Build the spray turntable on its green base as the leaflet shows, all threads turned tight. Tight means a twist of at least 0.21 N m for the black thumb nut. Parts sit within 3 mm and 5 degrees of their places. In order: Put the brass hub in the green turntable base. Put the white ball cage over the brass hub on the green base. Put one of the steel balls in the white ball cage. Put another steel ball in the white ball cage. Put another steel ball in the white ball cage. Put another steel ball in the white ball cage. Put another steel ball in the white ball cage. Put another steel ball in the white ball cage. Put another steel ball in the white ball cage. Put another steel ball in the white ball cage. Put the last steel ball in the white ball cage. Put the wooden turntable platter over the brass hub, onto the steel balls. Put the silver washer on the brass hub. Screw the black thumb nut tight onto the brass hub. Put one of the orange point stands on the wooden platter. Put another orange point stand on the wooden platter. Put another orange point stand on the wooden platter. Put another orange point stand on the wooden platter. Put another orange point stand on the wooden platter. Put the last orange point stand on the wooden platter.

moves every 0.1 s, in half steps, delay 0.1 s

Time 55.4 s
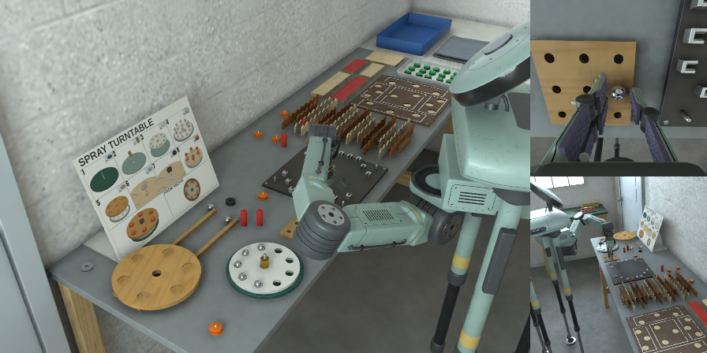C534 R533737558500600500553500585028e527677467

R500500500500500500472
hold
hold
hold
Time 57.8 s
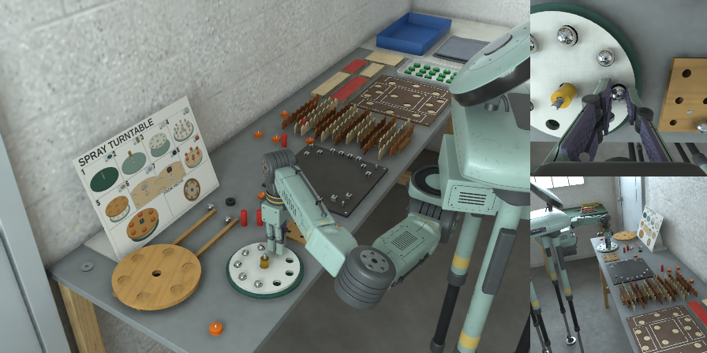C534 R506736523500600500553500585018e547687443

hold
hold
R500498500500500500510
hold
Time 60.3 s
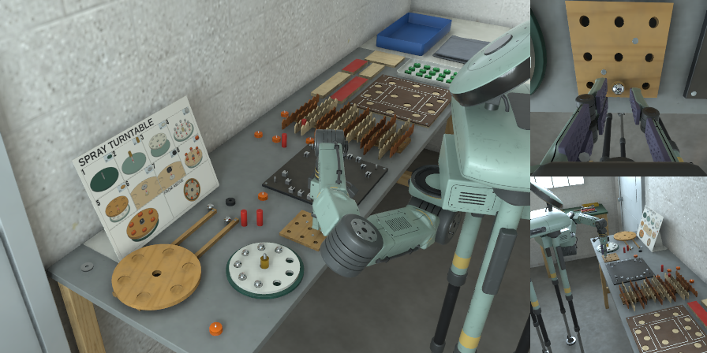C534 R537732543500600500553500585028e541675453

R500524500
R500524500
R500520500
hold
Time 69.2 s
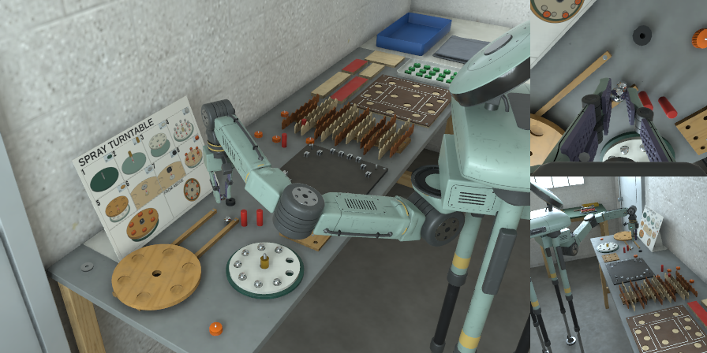C534 R471721557499600500595501532018e518681482

R579500422e545502407
R577500422e550500412
R577500420e558500413
R577500422e570486416
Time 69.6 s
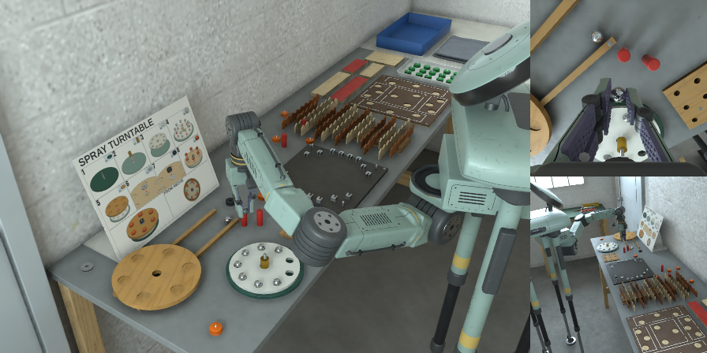C534 R487721540499600500595501532018e529681462

R577500422e579476422
R577502422e583488424
R577510422e580510428
R572520427e577524434
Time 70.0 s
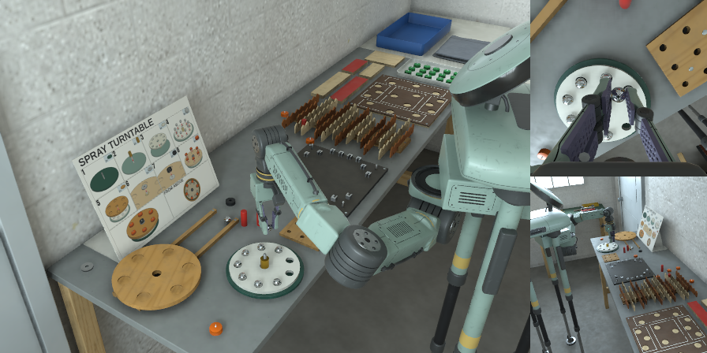C534 R504722523499600500595501532018e547679446

R558540441e564536446
R540558459e545540462
R519560480e523534477
R507552493e510526487
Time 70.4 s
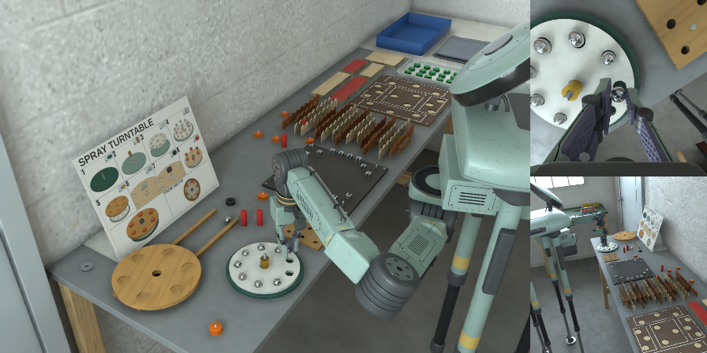C534 R513733514500600500595500532018e557687437

R502528500
hold
hold
hold
R500500498500500500510
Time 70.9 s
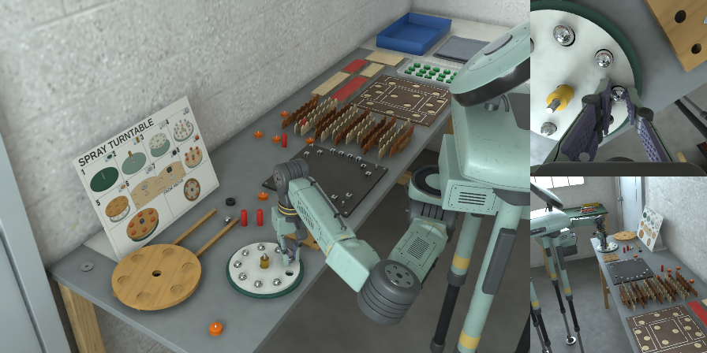C534 R513736514500600500595500532018e558689436

hold
R500500500
hold
hold
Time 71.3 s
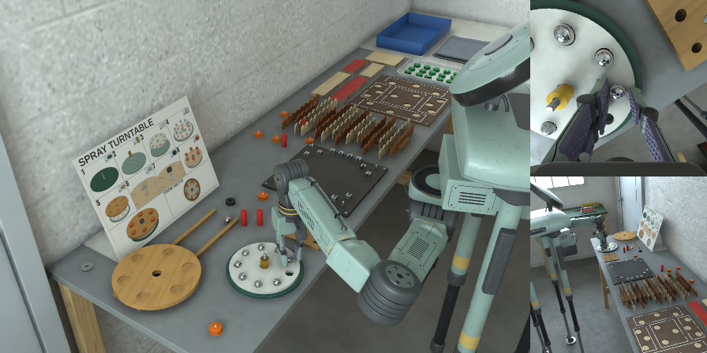C534 R513736514500600500595500532028e558689436

hold
R498474500
R493450505
R476440525500496500500
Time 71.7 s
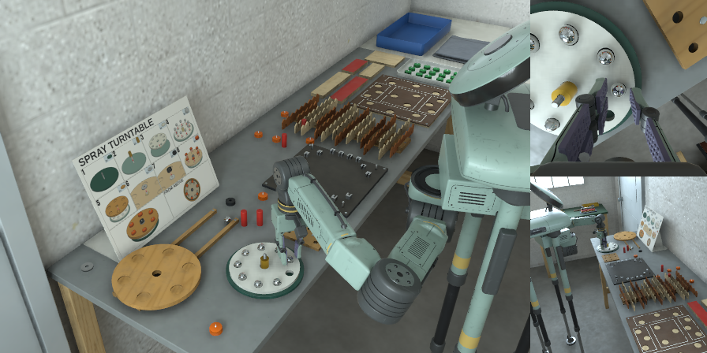C534 R513731514500600500595500532028e557686437

R455446547500490500497e450454544
R437464564500486500500e434456558
R430486571500484500500e429470563
R426498573500484500500e428480569
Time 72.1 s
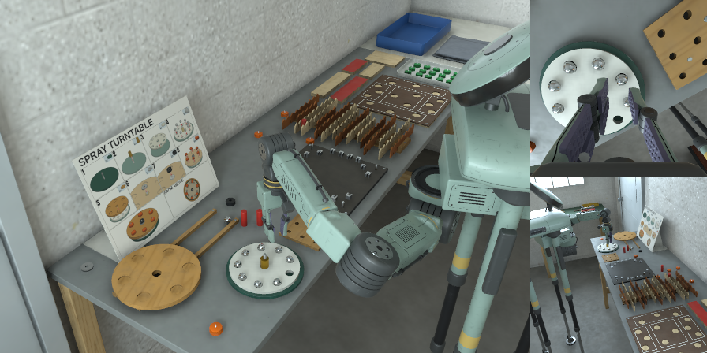C534 R501723527501600500592499540025e544678449

R426500573500482502500e432486574
R428500573500484502500e438492572
R427502575500484502500e441492579
R425506575500484502500e445496581
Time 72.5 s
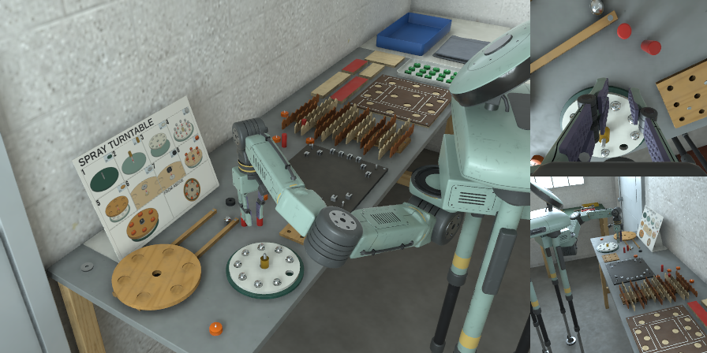C534 R483723545501600500585499553025e529675466

R428510571502484502500e451502578
R435522566502484502500e458510571
R442538557500486502500e463518564
R463546535500492502500e477522537
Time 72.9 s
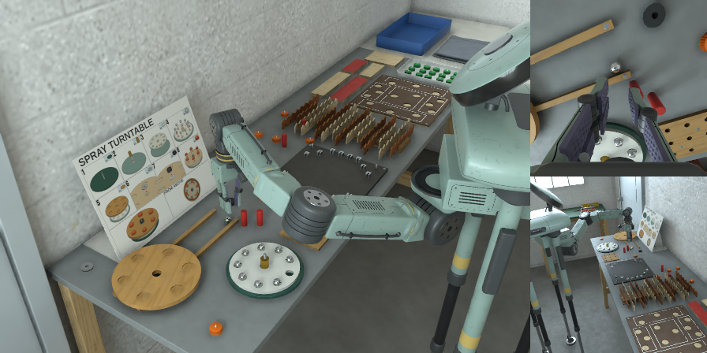C534 R471727557501600500579499561025e519677482

R484544516
R496532503
R498518500
R498508500
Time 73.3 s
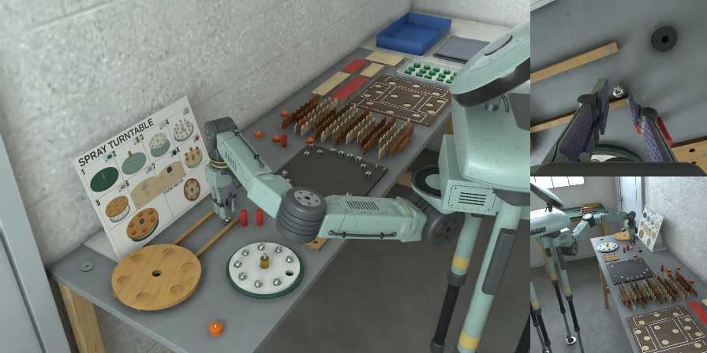C534 R468734559500600500579500562025e518681484

hold
hold
R502512498
R500524498
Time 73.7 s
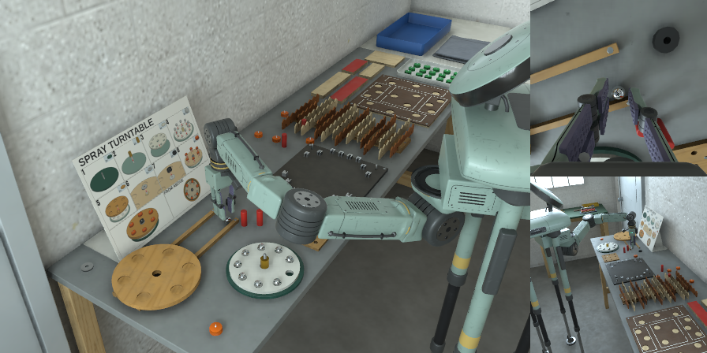C534 R468735559500600500579500562025e518681483

R500524500
R500520500
hold
hold
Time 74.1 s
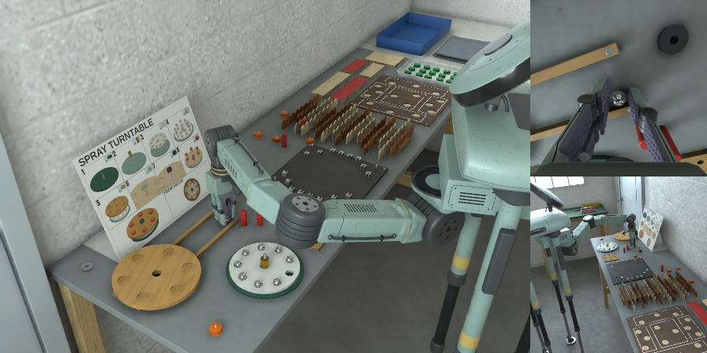C534 R468739559500600500579500562025e517684483

R500500500500498500475
hold
R500500500500500500500
hold
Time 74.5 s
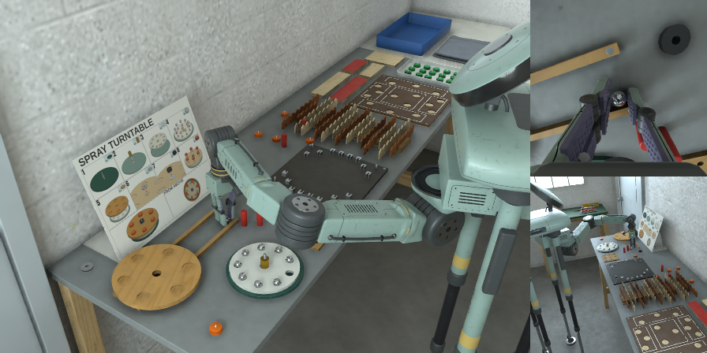C534 R468739559500600500578500562019e517684483

hold
hold
hold
hold
R500472502e504482503
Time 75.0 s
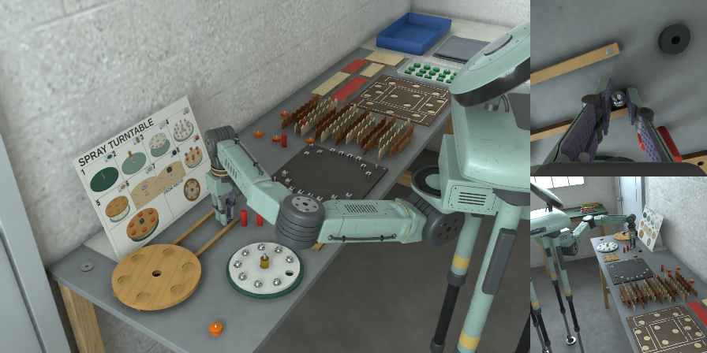C534 R468739559500600500578500562019e517684483

R502442498e508468503
R515424482e518460486
R532424460e529462466
R549444438e541472437
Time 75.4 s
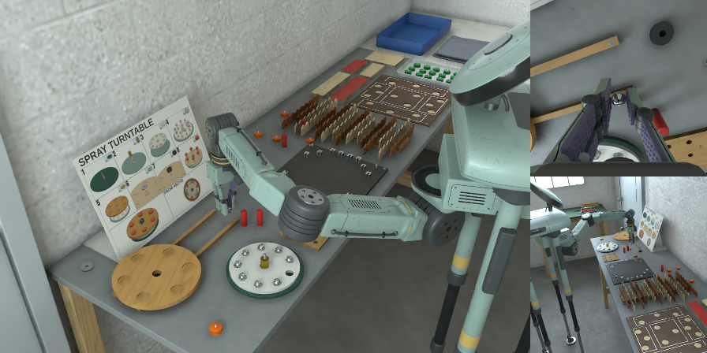C534 R472725555499600500578500562019e521676480

R561472421e549484420
R566490414e556496411
R566498412e562502413
R568502414e568504416
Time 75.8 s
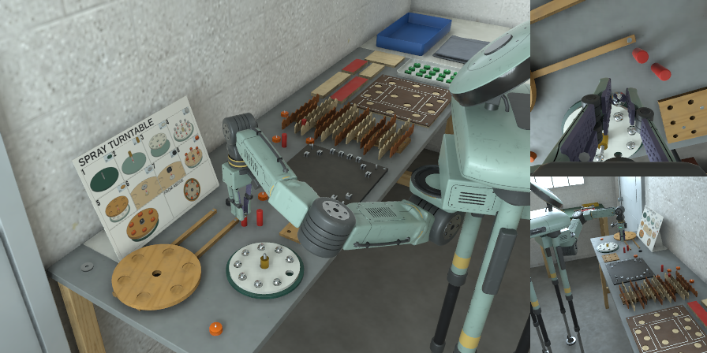C534 R487721535499600500578501562019e533674461

R568502414e571506421
R568500412e577510424
R568502412e584514427
R566510416e586522433
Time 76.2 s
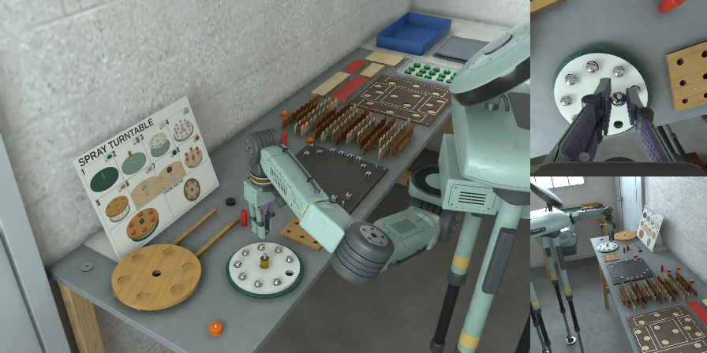C534 R502722517499600500578501562019e550676445

R565520418e587528437
R553540432e573536449
R536558454e551540464
R517562478e525536479
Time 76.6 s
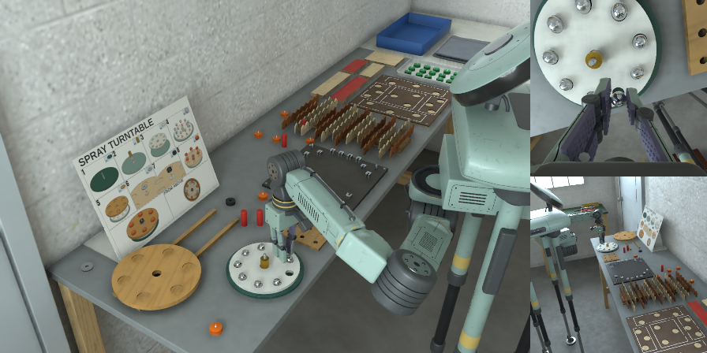C534 R511729505500600500578500562019e566683434

R505552493e508528489
R500528500e501510496
R500510500
hold
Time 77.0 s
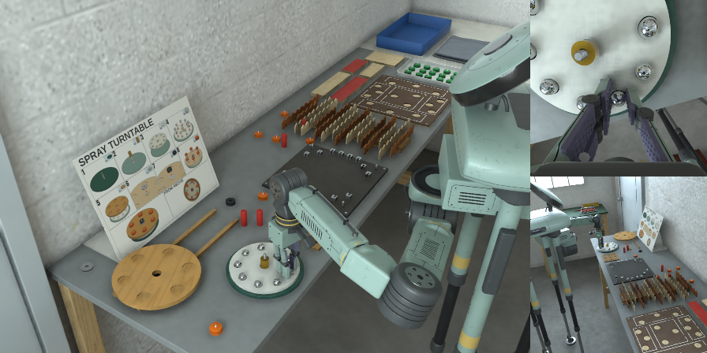C534 R512736504500600500578500562019e566687433

hold
R500500500502500500510
R500500500500500500509
hold
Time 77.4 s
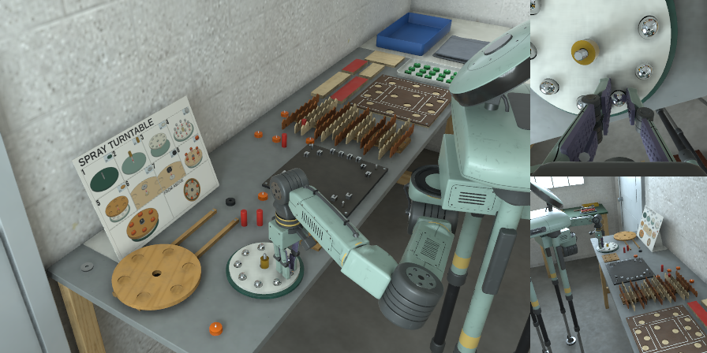C534 R512736503500600500578500562023e567687432

hold
hold
hold
R496474501502502500500
R486450502502506500540
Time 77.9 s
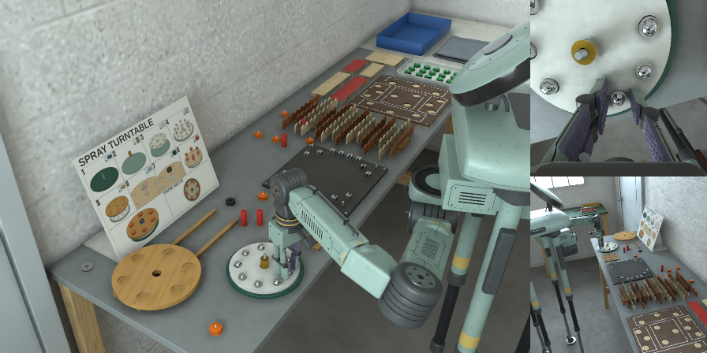C534 R512736504500600500578500562028e566686433

R455450504502516500540
R420466508504528499540e444496527
R402484509506534499540e435504532
R402496509506536501540e435514534
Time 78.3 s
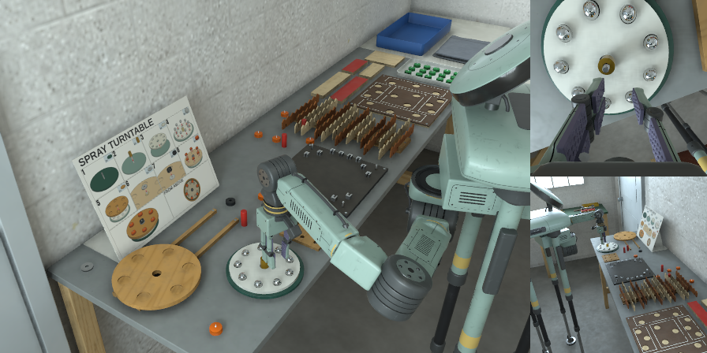C534 R497726505501600503588497547047e556685438

R400500509506536503540e434516538
R398502509506536503540e436518540
R400502509506536503540e438516544
R400502509506536503540e441510549
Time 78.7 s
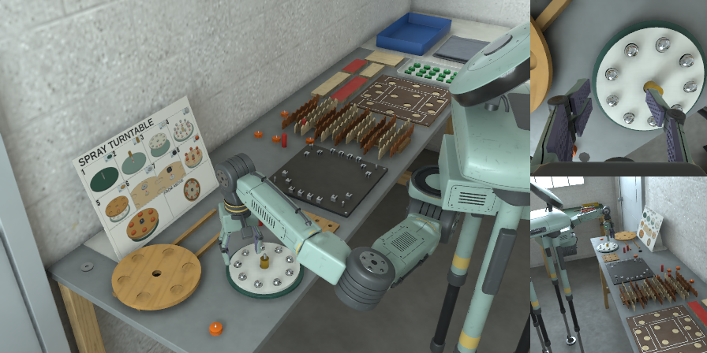C534 R478726507502600507597496524078e542688447

R398502509505536505534e440510555
R398502509507536505500e444506559
R400504509507534505500e445504565
R398502509507534507500e439504577
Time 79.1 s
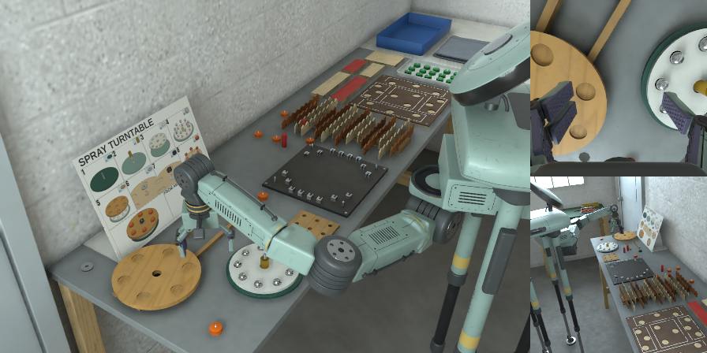C534 R456726508504599512600497497113e528690461

R400506509505534507500e444504585
R406512510505534507500e447500594
R435524505503522506500e467504564
R464530501501512506500
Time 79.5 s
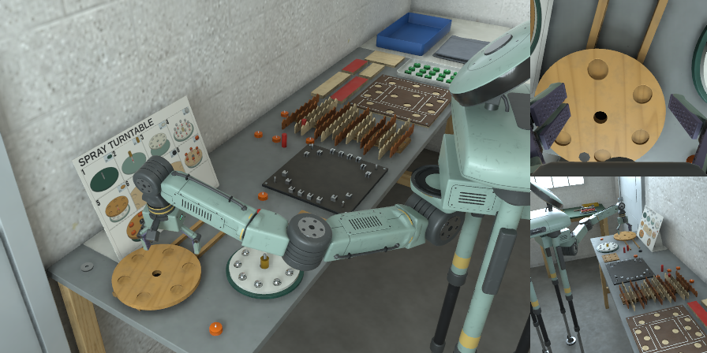C534 R436728511505599516596500472117e517690479

R484526498
R494516499
R498508500
hold
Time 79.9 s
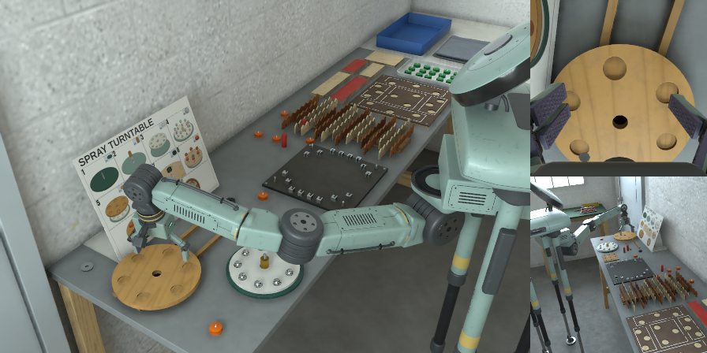C534 R433733511503599516595502469117e517692480

hold
R500512502
R499524504
R498524502
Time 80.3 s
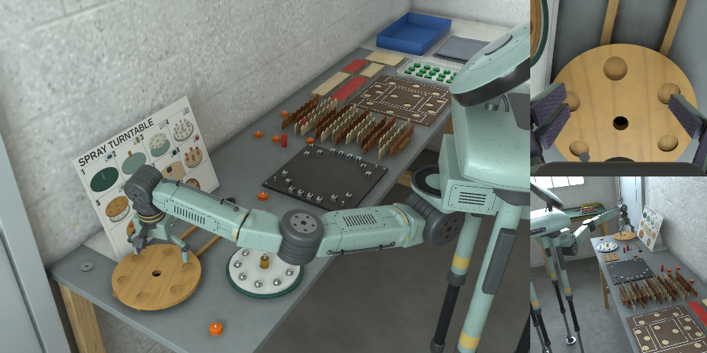C534 R433734511503599516595502469116e517694479

R498516500
R500514500
R500514500
hold
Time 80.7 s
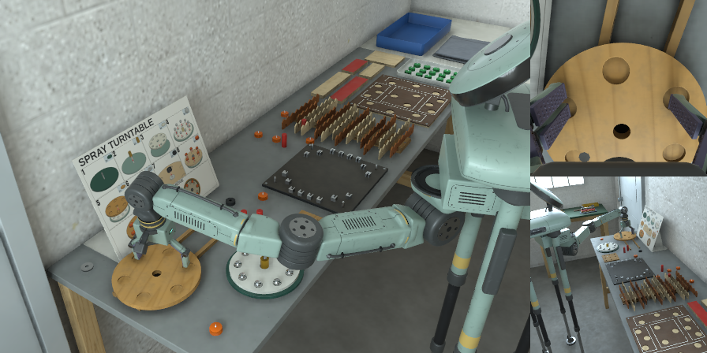C534 R433738511503599516595502470116e517696479

hold
R500500502500500500460
R500500502500500500460
R500500500500500500460
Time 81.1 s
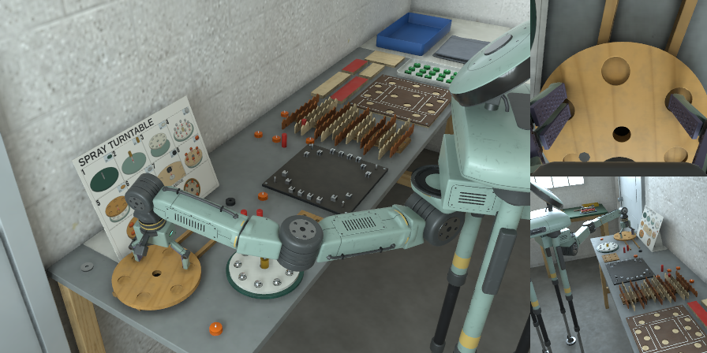C534 R433739511503599516595502470112e517696479

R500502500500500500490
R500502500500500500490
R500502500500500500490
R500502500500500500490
